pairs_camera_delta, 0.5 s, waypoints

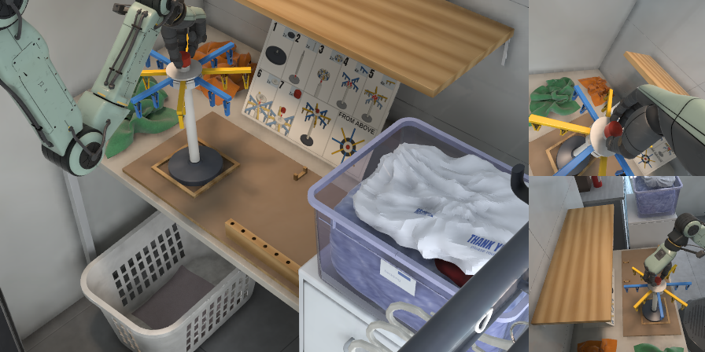R -186 -275 1899, 3 74 68, 32 -65 69, 27, tips 19 32 148, 31 78 150, 8 78 149, -13 49 75. Camera 1437, -3 -73 -68

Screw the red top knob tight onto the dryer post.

position x=+0 y=-1 z=+0 rotation rx=+1.2 ry=+35.4 rz=+31.9 grip=-15 thumb thumb_x=+2 thumb_y=+19 thumb_z=-5 index index_x=-2 index_y=-9 index_z=-3 middle middle_x=-1 middle_y=-9 middle_z=-3 ring ring_x=+0 ring_y=+1 ring_z=-6
